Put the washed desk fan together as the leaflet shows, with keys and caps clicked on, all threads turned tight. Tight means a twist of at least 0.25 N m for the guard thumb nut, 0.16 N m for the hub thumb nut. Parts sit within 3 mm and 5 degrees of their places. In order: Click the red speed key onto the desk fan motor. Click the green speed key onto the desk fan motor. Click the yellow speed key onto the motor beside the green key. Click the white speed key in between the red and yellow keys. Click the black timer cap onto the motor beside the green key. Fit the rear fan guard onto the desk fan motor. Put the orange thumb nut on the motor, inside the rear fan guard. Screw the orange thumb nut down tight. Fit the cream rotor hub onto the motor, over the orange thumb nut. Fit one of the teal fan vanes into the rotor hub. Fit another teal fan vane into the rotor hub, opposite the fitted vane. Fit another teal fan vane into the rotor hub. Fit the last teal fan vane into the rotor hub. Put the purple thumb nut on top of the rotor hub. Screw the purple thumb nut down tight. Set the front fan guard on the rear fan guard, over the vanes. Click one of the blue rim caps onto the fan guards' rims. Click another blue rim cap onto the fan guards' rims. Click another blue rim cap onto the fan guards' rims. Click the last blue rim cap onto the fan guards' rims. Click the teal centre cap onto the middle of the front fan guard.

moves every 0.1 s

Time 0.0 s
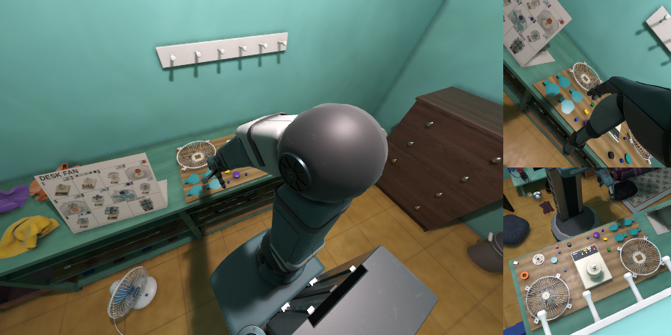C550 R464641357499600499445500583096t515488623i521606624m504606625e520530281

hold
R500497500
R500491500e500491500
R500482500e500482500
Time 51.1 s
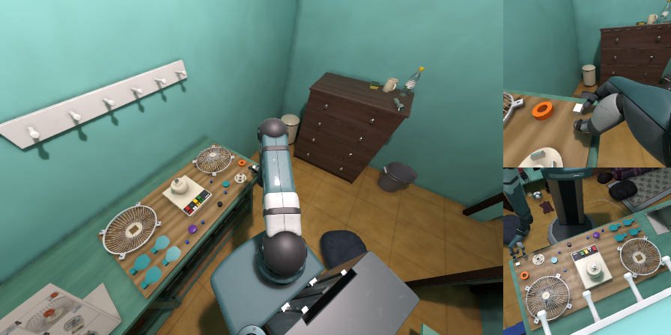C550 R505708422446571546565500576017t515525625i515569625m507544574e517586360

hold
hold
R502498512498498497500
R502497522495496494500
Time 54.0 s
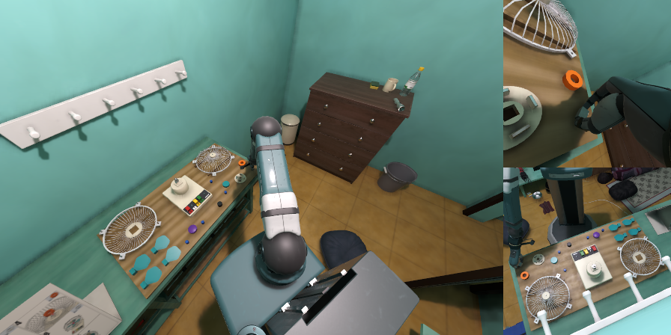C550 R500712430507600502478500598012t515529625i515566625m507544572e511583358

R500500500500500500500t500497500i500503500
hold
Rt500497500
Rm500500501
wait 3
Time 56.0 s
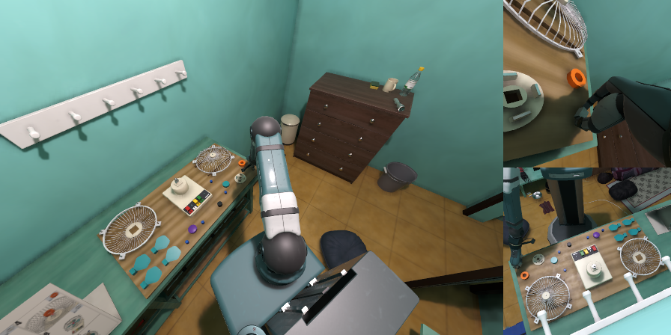C550 R500712430516599506466500594010t515529625i515566626m506544574e511583358

R499500500499503502500m500500498
R497500501498509507500i500499500
R497500501497513510500m500499498
R498500501497514511500
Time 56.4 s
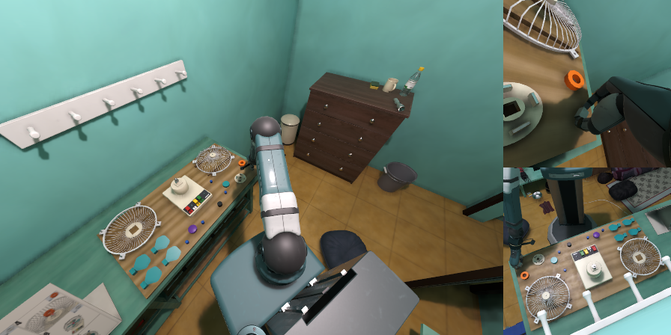C550 R499712430510599503474500597011t515529624i515566625m506544573e511583358

R499500501498511508500t500501500i500499500
R500500500499506504500t500499500i500500499m500501501
Rt500497500i500502500m500501501
hold
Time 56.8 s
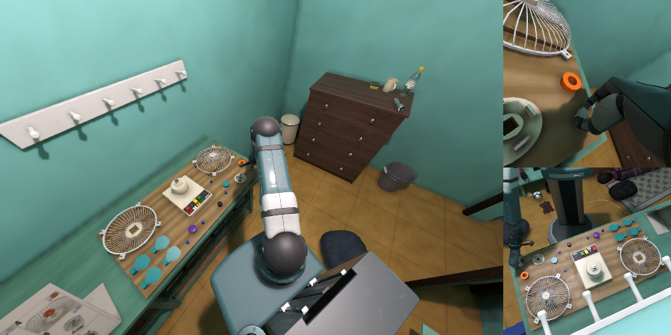C550 R499712430501600500487500599012t515528624i515566625m506544573e511584358

Ri500502500
Rt500498500m500500501
Rt500498500i500501500
hold
Rm500499501
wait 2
R501500500500504503500
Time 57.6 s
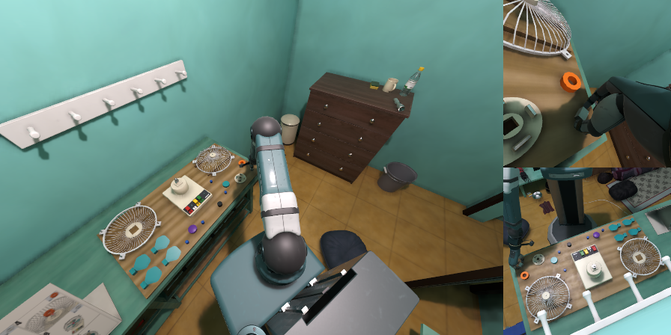C550 R499712430501600500487500599016t515525624i515569625m506543575e511584358

R501500500500507505500t501504500i500496500
hold
R500500500500502501500t500504500i500496500
Rt500503500i500496500
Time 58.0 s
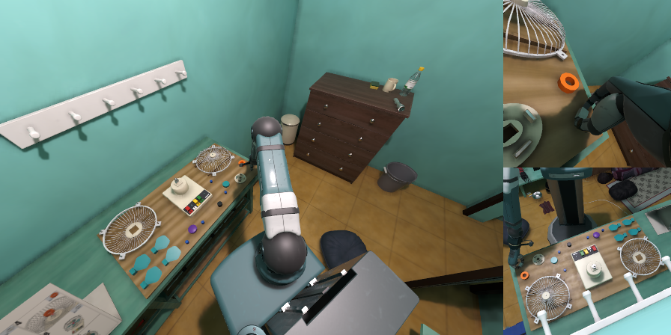C550 R499713430496600500493500600011t515528624i515566625m506543574e512584359

Rt500499500i500499500
Rt500501500m500500499
R500500500500499499500t500502500i500498500m500500498
R500500500500496497500
R499500500501493495500m500500498
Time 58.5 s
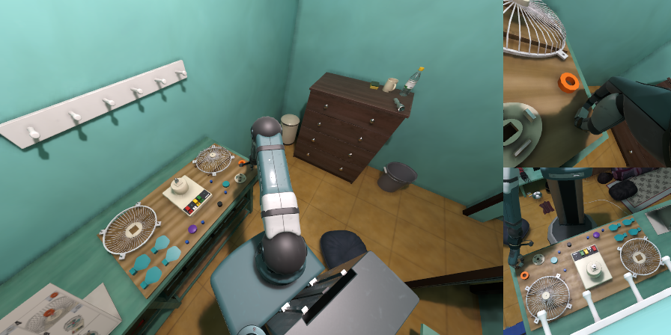C550 R499712430498600500491500600011t515528624i515565626m506543573e512584359

R499501500501492494500i500497499
R499501499501492495500i500498499
R499500499500495497500t500501500i500499500
Rt500499500i500502500m500500501
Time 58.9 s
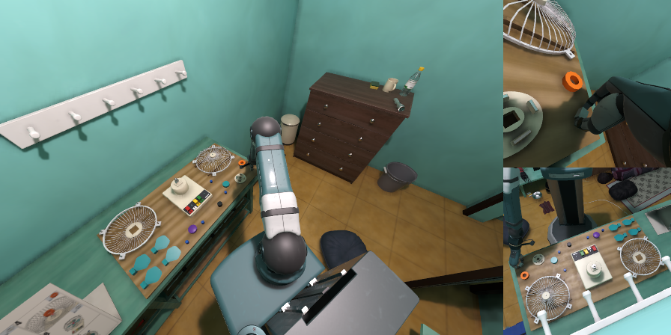C550 R499713430505600501481500598011t515528625i515565625m506543572e511583358

Rt500496500i500504500
R500501500500500500500t500495500i500505500
Ri500505500
Rt500499500i500502500m500500501
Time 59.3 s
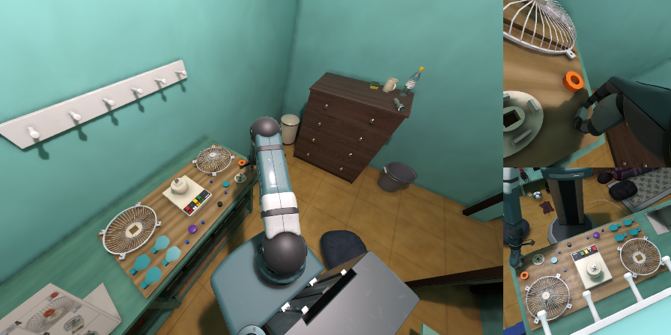C550 R499713430505600501481500598017t515524625i515570626m506543573e511584358

hold
Ri500499500m500500501
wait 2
R500499500500502501500
R501499500500504502500t500506500i500494500
R501499500500503502500
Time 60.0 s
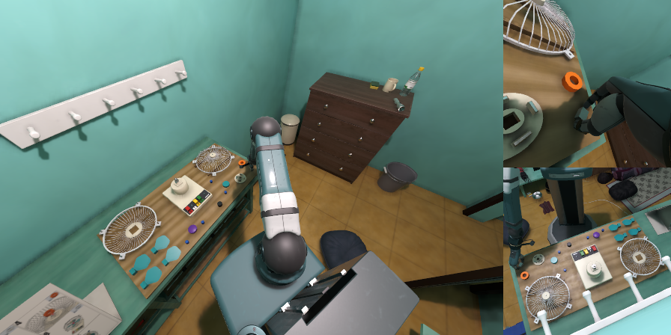C550 R499713430503600501483500599016t515525625i515569626m506543574e511583358

Ri500494500
Rt500505500i500494500
Rt501507498i501492498
Rt501514496i502485495m500500497
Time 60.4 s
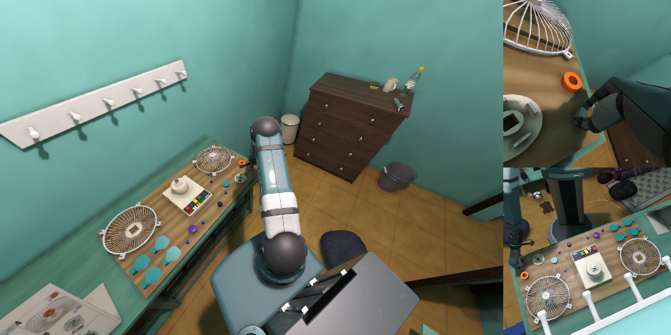C550 R499712430503600501484500599009t515529625i515564626m506543574e511583358

Rt502520493i503480492
Rm500500497
Rt502521493i504480493m500500497
Ri503480493m500500497
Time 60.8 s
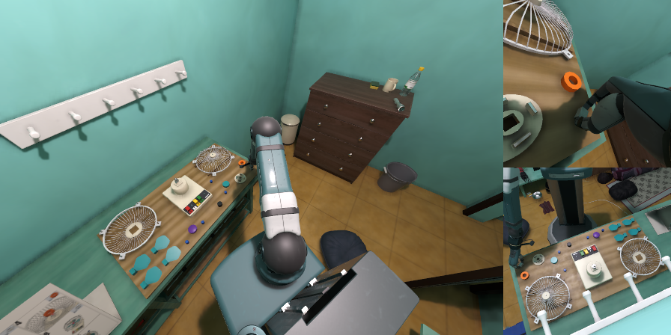C550 R499712430503600501484500599008t515530624i516563625m506543570e511583358

Ri503480493m500500497
R499498499
R494488494500499500500m500500497
R487477488500497500500
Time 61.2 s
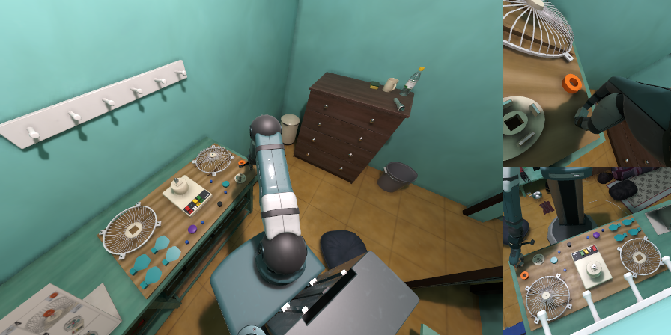C550 R498711429503600501484500599008t515530624i515563625m507544567e511582357

R475473478500494500500
R464475469500492500500m500500497
R457480463500490500500
R455484461499489500500
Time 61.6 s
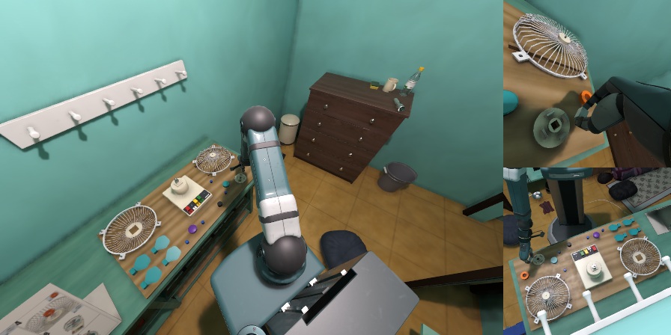C550 R483700415503600502471499596008t515530624i515563625m507544563e504570350

R454489460499489500500t501520493m500501499
R452491459499488500500
R451493458500487500500
R451495458500487500500
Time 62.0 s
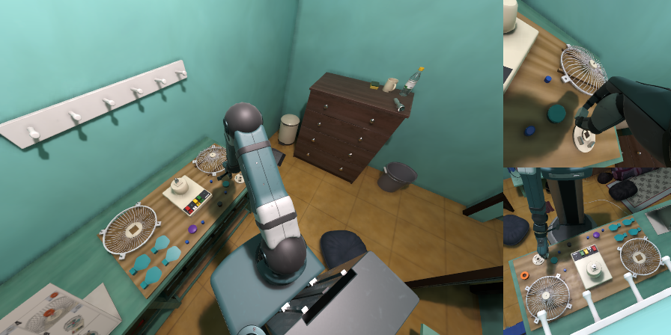C550 R464696398503600502455499589009t515530624i515563625m507545563e495563342

R452496459500487500500
R452498459499487500500
R451499458500486500500
R451500458500486500500
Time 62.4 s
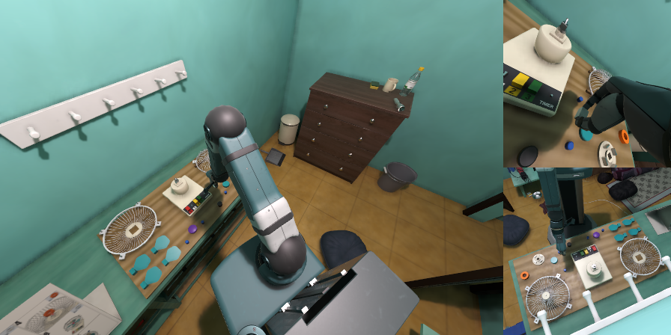C550 R445695381503600503438500578009t515530624i515563625m507545563e484561334

R451502458500486501500
R452505457499487501500
R453508458499487500500
R456510461500487500500
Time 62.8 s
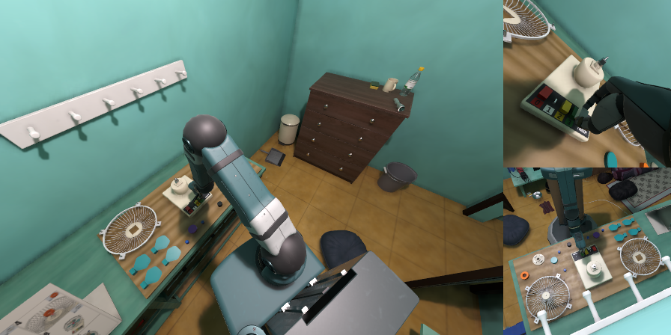C550 R426697365502600503424500565009t515530624i515563625m507545563e474562327

R466513470500490500500
R477515479500494501500
R487509489500497501500
hold
